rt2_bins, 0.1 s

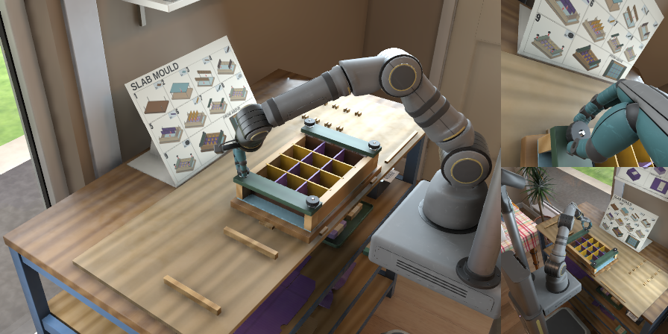R 513 238 116, 0 0 -100, 75 -67 0, 20, tips 7 18 104, 16 49 105, 8 52 105. Base. Camera -197 1109 879, 51 -65 -56, -79 -61 -1

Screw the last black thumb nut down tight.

0 128 128 128 128 128 128 239 128 128 128 128 128 128 128 128 128 128 128 128
